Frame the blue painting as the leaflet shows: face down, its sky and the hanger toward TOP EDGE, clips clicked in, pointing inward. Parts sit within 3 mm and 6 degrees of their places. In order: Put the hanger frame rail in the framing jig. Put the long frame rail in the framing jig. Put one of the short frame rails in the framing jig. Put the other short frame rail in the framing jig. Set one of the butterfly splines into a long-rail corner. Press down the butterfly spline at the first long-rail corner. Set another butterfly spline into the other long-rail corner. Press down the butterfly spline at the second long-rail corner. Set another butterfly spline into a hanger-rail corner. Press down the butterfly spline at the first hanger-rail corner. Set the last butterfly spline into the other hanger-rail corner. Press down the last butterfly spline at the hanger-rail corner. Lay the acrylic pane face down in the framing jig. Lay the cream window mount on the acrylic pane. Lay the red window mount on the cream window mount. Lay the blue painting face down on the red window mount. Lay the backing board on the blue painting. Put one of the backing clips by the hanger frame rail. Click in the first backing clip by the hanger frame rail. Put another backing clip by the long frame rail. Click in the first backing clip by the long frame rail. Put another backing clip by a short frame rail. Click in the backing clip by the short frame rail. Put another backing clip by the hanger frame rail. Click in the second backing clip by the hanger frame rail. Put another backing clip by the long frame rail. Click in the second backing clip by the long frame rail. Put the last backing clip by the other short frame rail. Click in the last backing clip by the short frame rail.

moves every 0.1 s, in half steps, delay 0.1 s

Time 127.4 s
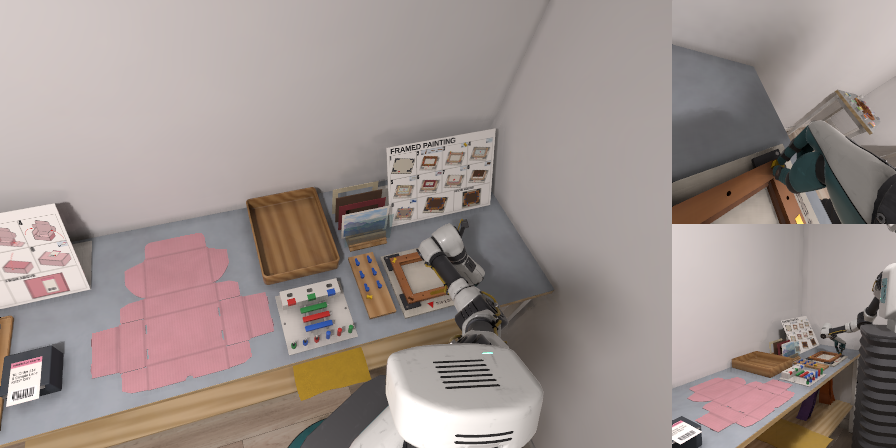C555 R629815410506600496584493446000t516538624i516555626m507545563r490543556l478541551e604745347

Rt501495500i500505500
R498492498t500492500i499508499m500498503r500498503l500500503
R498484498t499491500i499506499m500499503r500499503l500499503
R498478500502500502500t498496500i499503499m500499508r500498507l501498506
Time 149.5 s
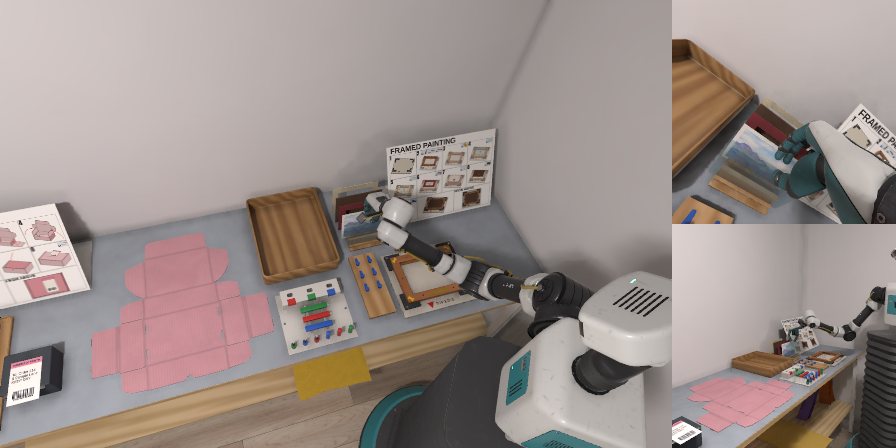C555 R547789454497599510471490595011t515534624i524560625m506562625r490540565l479539559e622773389

hold
hold
R503506495l501500500
R503518492
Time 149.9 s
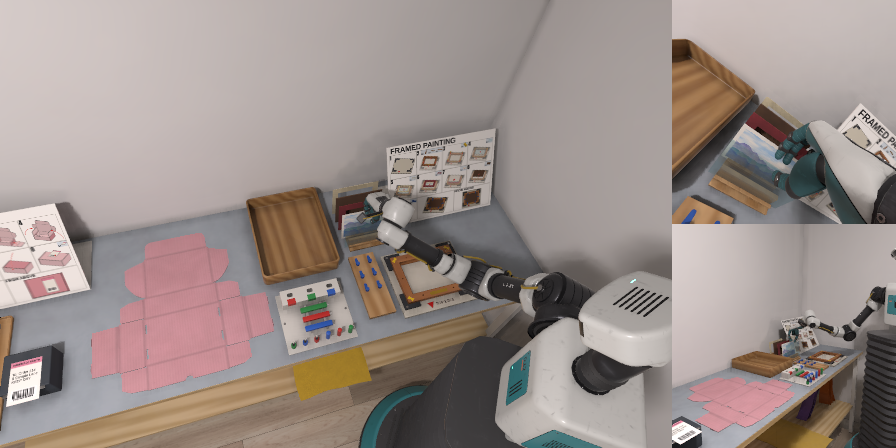C555 R547788454497599510471490595015t515532625i524561625m506562625r490540566l478539560e622773389

R501524494
R501522498
R500512500
hold
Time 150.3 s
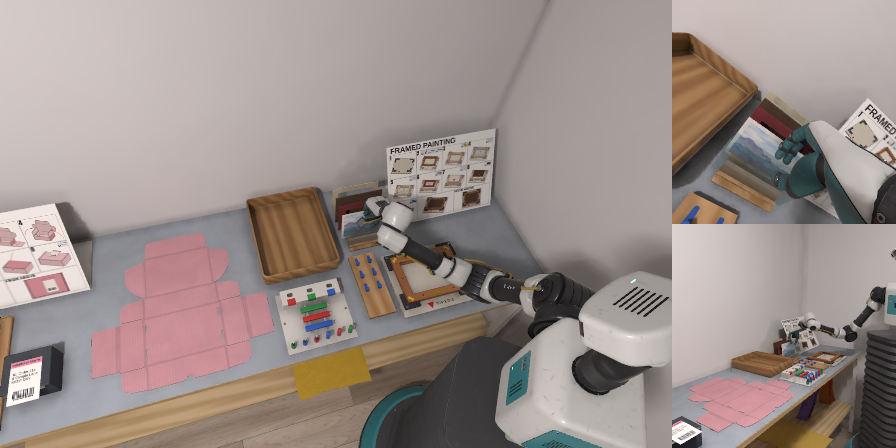C555 R548794454497599510471490595015t515531625i524561625m506562625r490540566l479539560e623774387

hold
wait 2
Rt500506500i500496500m500495500
hold
Rt500506500i500495500m500495500
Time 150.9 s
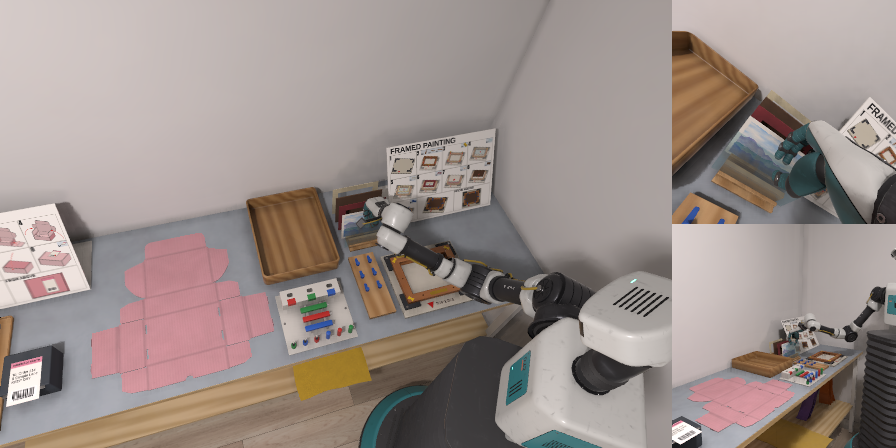C555 R548794454497599510471490595014t515532625i524561625m506561625r490540566l479539560e623774387

Rt500506500i500495500m500495500
Rt500505500i500495500m500495500
Rt500505500i500495500m500495500
R501486498t500503499i500499500m500499500
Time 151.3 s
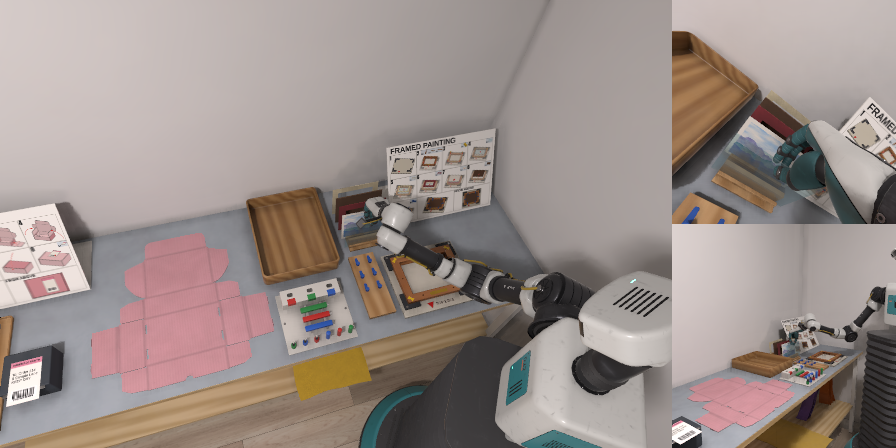C555 R548794454497599510471490595000t515539625i524554626m507554626r490540566l479539560e623774387

R501472498t501508497i499498499m500498498r500500499l500500499
R501438494503500499500t501512495i499497498m499496497r500500497l500500497
R506414483506500501500t501513495i499495498m499495497
R525434449517500503500i499494498m499494497r500500497
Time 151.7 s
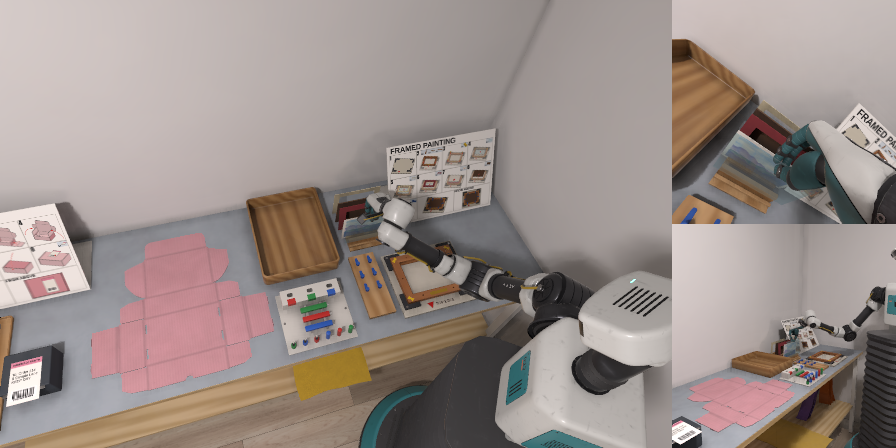C555 R548785453497599511471488595000t515541624i524554625m506554625r490540564l479539558e622773389

R546474418527500505500r500500497l501501498
R572502415531500507500l501501498
R587514429531500507500r500500497l501501498
R594522436531500507500r500500497l500500498
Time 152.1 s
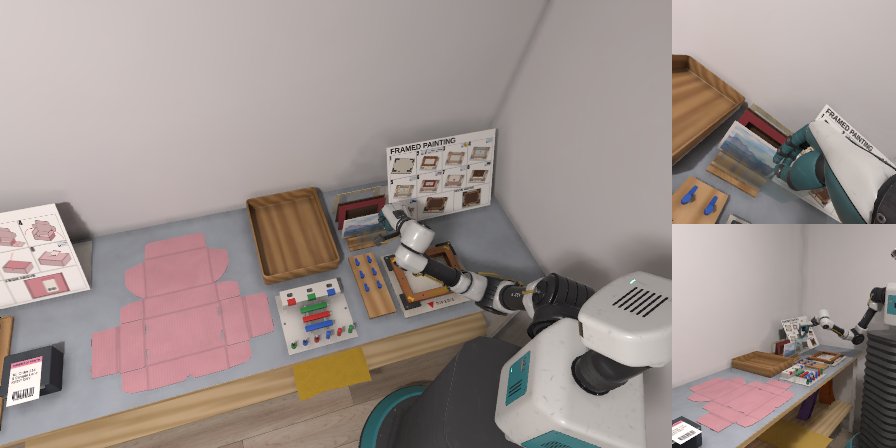C555 R559781439492595530472469591000t515541624i524554625m506554625r490540561l479540555e634779381

R595522439529500506500
R593522438529500506500r500501497l500500498
R592522439530502505500
R592522439530502505500l500501498
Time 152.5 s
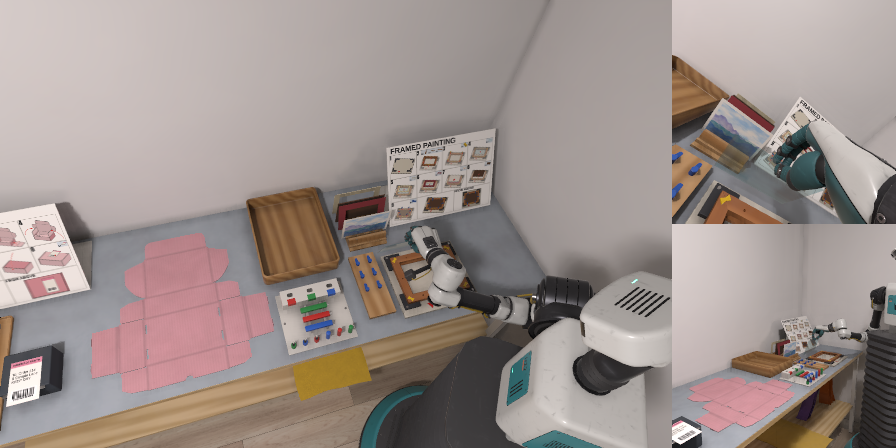C555 R580785427488585551475448581000t515541624i524554625m506554625r490540558l479540553e664780366

R587522444529500506500
R569520454523498505500r500501499
R546514468515500502500
R526508481509500501500
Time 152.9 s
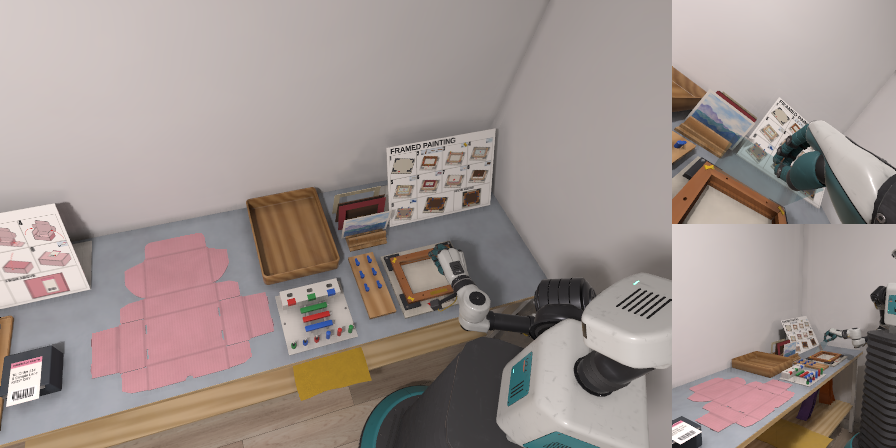C555 R597789417485573566478432570000t515541624i524554625m506554625r490541557l478541552e687769353

R511504490504500500500r499502499l500501499
R503502495
R502500497
hold
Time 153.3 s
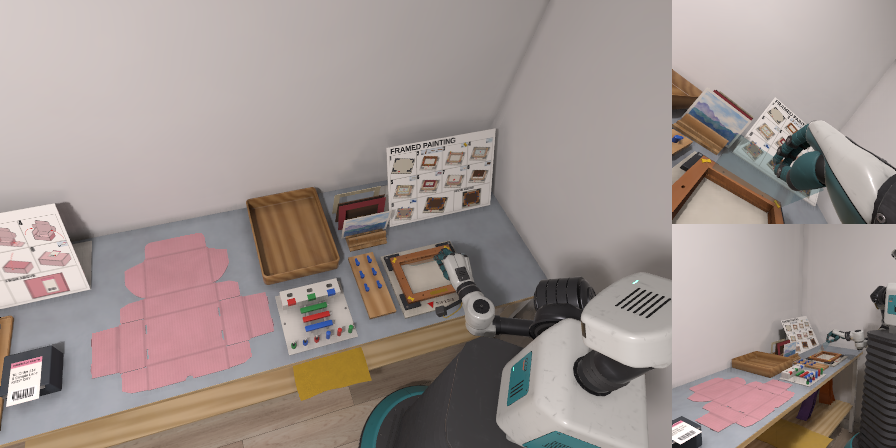C555 R600790415484571569478430568000t515541624i524554625m506554625r490543556l478542551e691766350

hold
hold
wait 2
R493498500
hold
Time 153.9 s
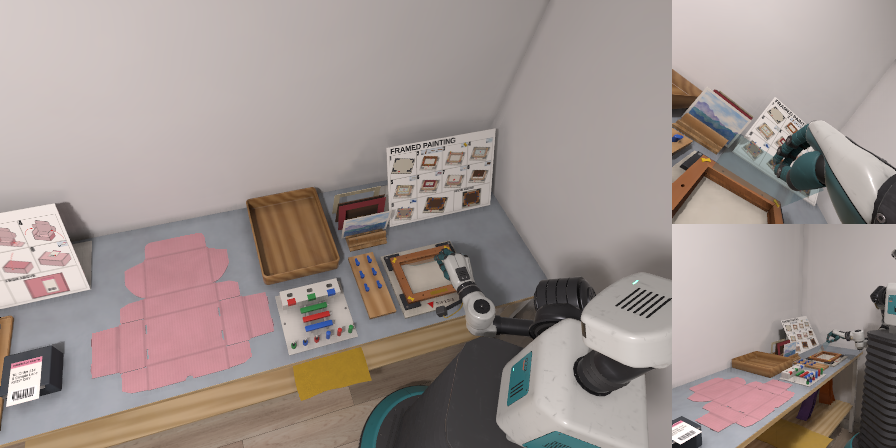C555 R600790415484571569478430568000t515541624i524554625m506554625r489543556l478542551e691766350

hold
Rt501511496i498494497
hold
hold
